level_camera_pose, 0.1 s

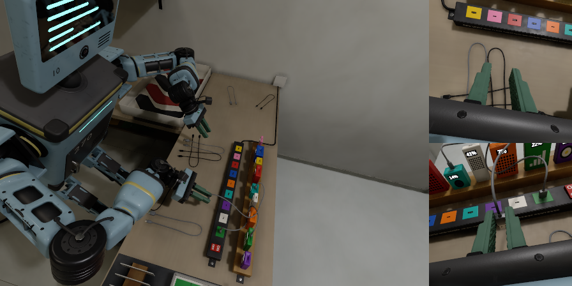R 36 675 347, 87 44 -21, -24 0 -97, 14. L 22 610 620, 54 83 -15, -30 2 -95, 26. Base. Camera 767, 7 73 68, 100 -9 0
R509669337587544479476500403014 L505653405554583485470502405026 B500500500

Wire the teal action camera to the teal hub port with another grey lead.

R512672345587544479476500403000 L499650415537592489468501405026
